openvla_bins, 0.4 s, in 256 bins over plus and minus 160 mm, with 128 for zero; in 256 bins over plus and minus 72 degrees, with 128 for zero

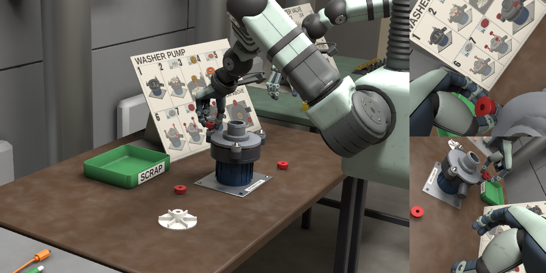R 218 -116 1858, -2 95 31, -87 13 -48, 53, tips 13 6 105, 20 72 106, 6 72 105, -9 34 55. L 17 -33 1700, -2 95 31, 68 24 -69, 22, tips 13 -22 104, 20 -57 105, 5 -56 105, -8 -34 49. Base. Camera 643, 3 -95 -32

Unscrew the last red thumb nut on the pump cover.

128 128 128 128 128 128 171 128 128 128 128 128 128 128 128 128 128 128 128 128 128 128 130 54 104 23 127 134 130 129 125 129 128 125 129 128 127 127 128 128 128
